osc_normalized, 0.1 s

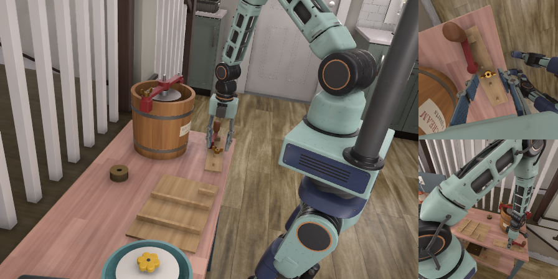R 417 -114 49, -1 -1 -100, -94 -34 1, 56. Base. Camera -119 916 685, 43 -77 -47, -84 -54 11

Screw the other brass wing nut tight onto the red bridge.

[0.000, 0.001, -0.008, 0.000, 0.000, 0.000, 0.18, 0.000, 0.000, 0.000]
